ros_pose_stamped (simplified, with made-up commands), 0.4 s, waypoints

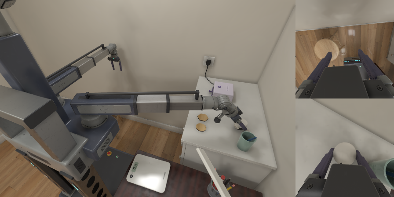R 350 -942 945, 31 -56 -77, -87 -49 0, 63. L 793 169 891, 0 0 -100, 0 -100 0, 80. Camera -354 -713 1625, 69 34 -63, 39 -92 -7
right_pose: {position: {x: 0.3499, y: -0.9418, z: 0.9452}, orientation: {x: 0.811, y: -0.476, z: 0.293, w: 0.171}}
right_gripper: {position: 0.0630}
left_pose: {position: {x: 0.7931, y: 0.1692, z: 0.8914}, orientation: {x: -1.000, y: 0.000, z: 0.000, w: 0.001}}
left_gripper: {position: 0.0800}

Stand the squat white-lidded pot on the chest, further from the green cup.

right_pose: {position: {x: 0.3500, y: -0.9377, z: 0.9482}, orientation: {x: 0.809, y: -0.475, z: 0.299, w: 0.174}}
right_gripper: {position: 0.0563}
left_pose: {position: {x: 0.7931, y: 0.1694, z: 0.8914}, orientation: {x: -1.000, y: 0.000, z: 0.000, w: 0.000}}
